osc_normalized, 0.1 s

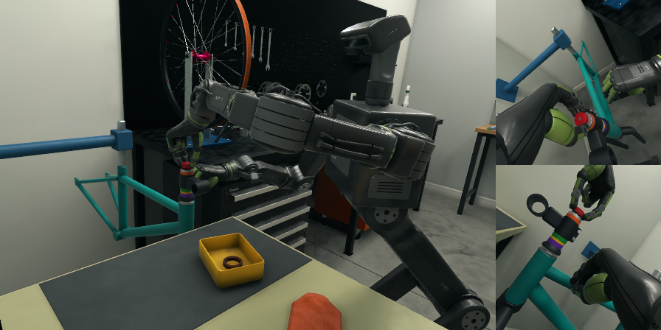R 526 -94 18, 62 36 -69, 61 33 72, 0, tips 14 41 124, 21 51 126, 4 50 125, -12 51 122, -28 53 109. L 524 -5 145, 1 1 -100, -73 69 0, 18, tips 17 -30 124, 24 -63 125, 6 -64 125, -10 -42 56, -22 -42 51. Base. Camera 414 896 414, -6 -96 -28, -100 4 6

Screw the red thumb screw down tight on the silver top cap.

[0.000, 0.000, 0.000, 0.000, 0.000, 0.000, 1.00, 0.000, 0.000, 0.000, 0.000, 0.000, 0.000, 0.000, 0.000, 0.000, 0.000, 0.000, 0.000, 0.000, 0.000, 0.000, -0.001, 0.004, 0.007, 0.011, -0.002, -0.262, 0.93, 0.000, 0.000, 0.000, 0.000, 0.000, 0.000, 0.000, 0.000, 0.000, 0.000, 0.000, 0.000, 0.000, 0.000, 0.000, 0.000, 0.000, 0.000]
